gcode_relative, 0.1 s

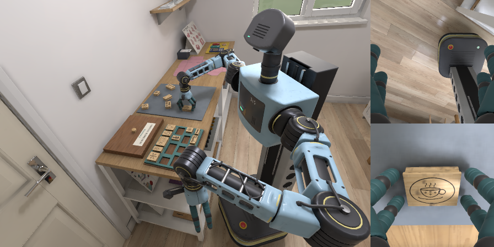R 305 -477 32, 0 0 -100, -84 54 0, 72, tips 19 -44 131, 19 44 131, -19 44 131, -19 -44 131. L 431 286 181, 0 0 -100, 0 -100 0, 112, tips 19 66 131, 19 -66 131, -19 -66 131, -19 66 131. Base. Camera 464 582 777, -9 -77 -64, -97 22 -12

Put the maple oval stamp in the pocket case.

T1 G91 G1 X-0.1 Y-0.2 Z-0.3 A0.0 B0.0 C0.0 S61.6
T1 M100 (thumb) 0.0 3.1 0.0
T1 M100 (index) 0.0 -2.7 0.0
T1 M100 (middle) 0.0 -2.5 0.0
T1 M100 (ring) 0.0 2.5 0.0
